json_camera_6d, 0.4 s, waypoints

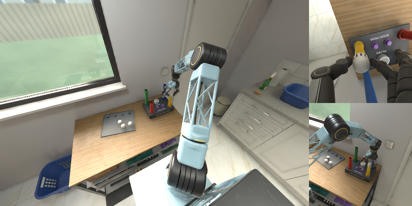R 180 -92 1106, -6 72 69, -99 6 -15, 42, tips 0 -32 175, 30 95 177, 0 33 177, -30 95 176. Base. Camera 938, 0 -72 -69
{"arm": {"position": [0.180, -0.092, 1.106], "rotation": [0.146, 0.693, -0.706, -0.987, 0.056, -0.150], "gripper": 0.042, "thumb": [0.000, -0.032, 0.175], "index": [0.030, 0.095, 0.177], "middle": [0.000, 0.033, 0.177], "ring": [-0.030, 0.095, 0.176]}, "base": [0.000, 0.000, 0.000]}

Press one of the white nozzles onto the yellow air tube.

{"arm": {"position": [0.180, -0.101, 1.099], "rotation": [0.146, 0.693, -0.706, -0.987, 0.057, -0.149], "gripper": 0.057, "thumb": [0.000, -0.041, 0.176], "index": [0.030, 0.116, 0.165], "middle": [0.000, 0.040, 0.177], "ring": [-0.030, 0.112, 0.167]}, "base": [0.000, 0.000, 0.000]}
